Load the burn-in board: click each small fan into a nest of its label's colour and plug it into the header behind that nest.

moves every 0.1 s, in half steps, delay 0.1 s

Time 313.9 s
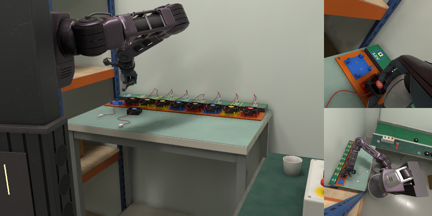C514 R459570610490600501500499600018t514518591i514560592m505536562r491534555l482532550e513497548

R473498472502464502500t500501500e511506484
R473500472502464502500t500503500e514508482
R473500474500462502500t499501500i500497499e508502489
R471500474500462502500t500506498i501493497m500500498r500500499l500501498e506496493
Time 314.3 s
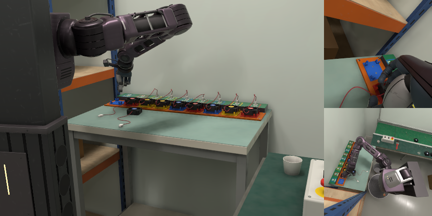C514 R454570604489599500475497597015t514519590i514558592m505536562r491534555l482532550e514498546

R471502474500464502500t500501500i500498500m500501500r501500500l500500499e503500496
R471506470499464504500t500501501i499502501r500500501e503506496
R469506469499462504500t500499501i499504501r500500501l500500501e502508498
R470508467502462502500m500500501e502512498
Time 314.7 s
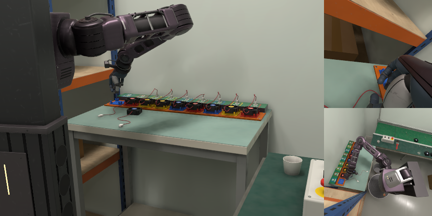C514 R448570599488599496451497587012t514522591i514556591m505537562r492534555l482533549e515499545

R466516465502462502500i500501500e497514505
R467524463500464502500e496518507
R470530465500472502500e496530507
R475534471500484502500e499540504
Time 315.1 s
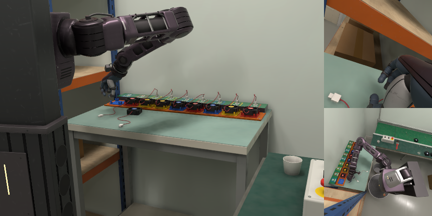C514 R442574592488599493430496572013t514521591i514557591m505537562r492534556l482533550e515503547

R484528480e502530500
R492516490e500518500
Re502508498
hold
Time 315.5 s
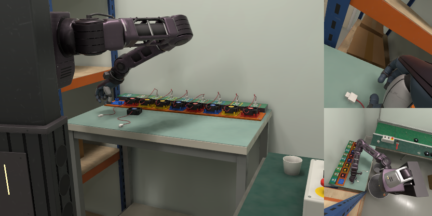C514 R440579588487599493427496569013t514521591i514557591m505537562r492534556l482533550e515507547

R498498498
R498502498
R498510491
R495520485
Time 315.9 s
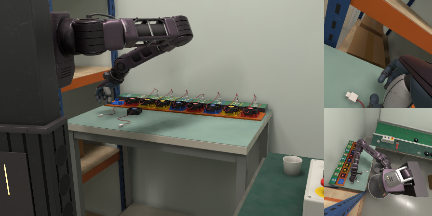C514 R440579588487599493427496569013t514521591i514557591m505537562r492534556l482533550e515508546

R494532478500502500500
R493538476500504498500
R494540480
R495534487
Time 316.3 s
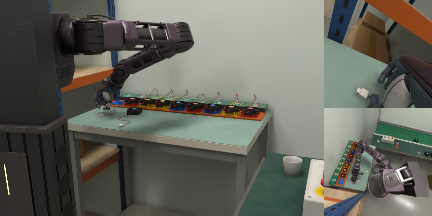C514 R439586584488599493428496570013t514521591i514557591m505537562r492534556l482533550e516516544

R497526493
R498516498
hold
hold
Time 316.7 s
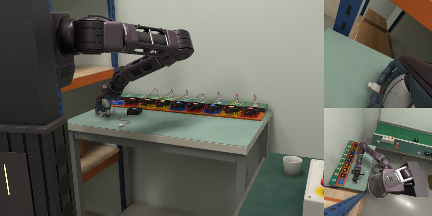C514 R439590583488599493429496570013t514521590i514557591m505537562r492534556l482533550e515519544

R498502498t500505500i500495500
R501500496
Ri501495500
R498502500i501495500
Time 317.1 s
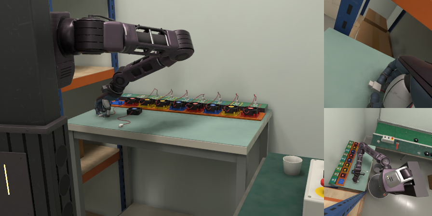C514 R439590582488599493429496570007t514525590i515553592m505537562r492534556l482533550e516519544

Ri500495500
Rt500502500i500495500
Rt500497500
Rt501501499i501498498r500500499
Rt501505498i501495497m500500497r500500498l501500498
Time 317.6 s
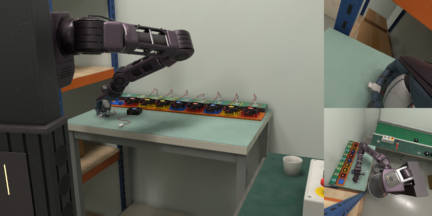C514 R439590583488599493429496570005t514525590i515548592m505537562r492534556l482533550e516519544

R498498498t501508497i501494496r500500497
R498488500
R500474502500502500500t501508498i501493497m500500497r500500498l501500498
R506454509503510496500r500500498
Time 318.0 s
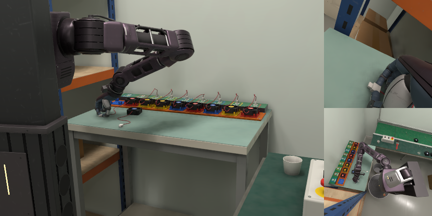C514 R439589583488599493429496570004t514526590i515548591m505537559r492534553l482533548e516517544

R513440519507518493500m500500497r500500498l500500498
R524440531510528490500t501507497m500500497r500500498l500500498
R532448543511534486500e505480495
R537464550511536486500i502492496m500500498r500500498l500500498e500488502
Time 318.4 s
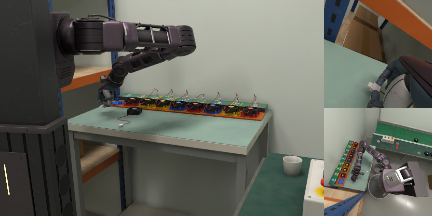C514 R443578587492600499439496579003t515527590i515548592m505537555r492534551l482533546e518514541

R536476552511536484500e496492509
R535488550511536484500m500501498r500501498l500501498
R533492549510536482500
R531496549510538482500
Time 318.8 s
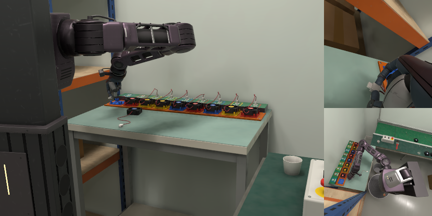C514 R451574598503600508461494592003t515527590i517548592m505537553r492534548l482534543e516513544

R529496547508538481500
R530498545506536481500r499501499l500501500
R531498547506536481500
R529500547504536480500e465490544
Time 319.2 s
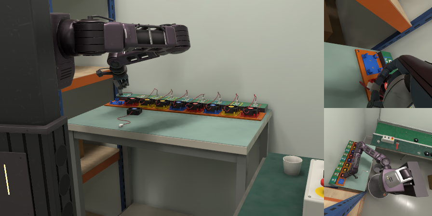C514 R458573608518598509485494599004t515527590i517548592m505538553r492535548l482535543e511514551

R529502549504536480500e457474551
R529502551502536478500e450468553
R530504551500536478500e444464556
R532504553500538480500
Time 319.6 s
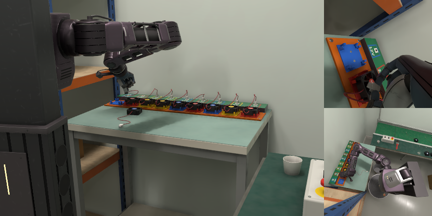C514 R465574618533594505509492599004t515527590i517548592m505538553r491535547l482535543e501508561

R534508556500536480500
R538510563498536479500
R539514567496534481500
R539516571497532483500e415498546
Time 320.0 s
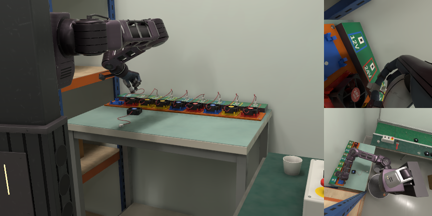C514 R473576630546589493533490594004t515527590i517548592m505538553r491535547l482535543e489509570

R538522567497526485500
R528516553500514492500
R518518532
R509510516500500500500
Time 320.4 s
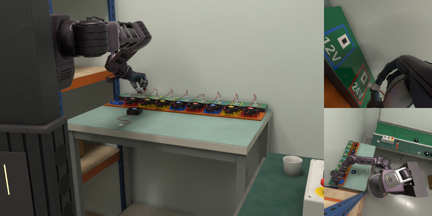C514 R480579642551585484546489588004t515527590i517548592m505538553r491535547l482535543e477513575

Rt501505498i500495497r500501499
Rt500503499i499497498r500501500
Rm500500501r500500501
Rm500500502l500499501
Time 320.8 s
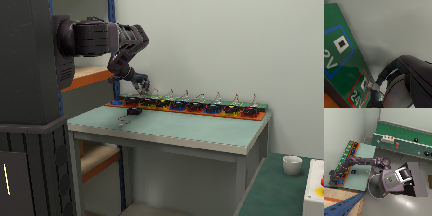C514 R481580643551585484546489588004t515527590i516548592m505538553r491536547l482535543e476514575

R498500500499500496500r500500501
R498502500495500483500
R496502501491500476500
R496502501491500482500
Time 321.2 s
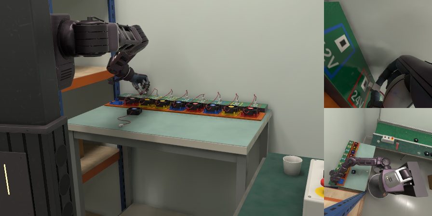C514 R481581643557580482545488588004t515527590i515548592m505538555r491536548l481534544e472516576

R496502499497500493500
R498504498
R498504498
hold
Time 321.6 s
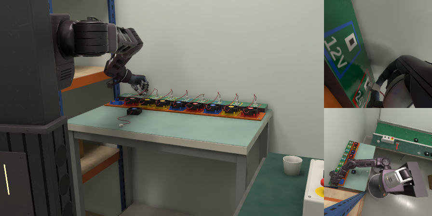C514 R481581643561577480545488589004t515527590i515548592m505538555r491536548l481534544e470517577

R496500499
hold
hold
R494502499i501496498m500499501r500500501l501500501
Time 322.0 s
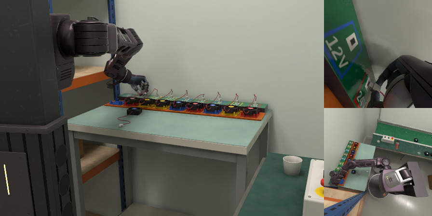C514 R481582643561577480545487589004t514527590i515548592m505538555r491536548l481534544e470518577

R492502500t501504498i501495498m500499500r500499500l501500500
R489502502t501505497i501494497m500500499r500500499
R489500502l500501499
R489498502t501507497i501493496m500501498
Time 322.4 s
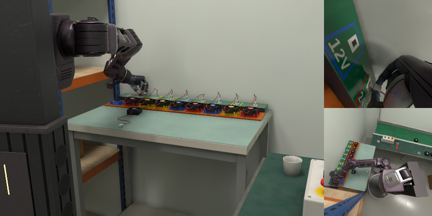C514 R480582643561577480545487589004t514527590i515548592m505537554r491535548l482534544e469518577

R487498504i502492496r500501499l500501499
R487500504
R487502504
R492502500t502507497
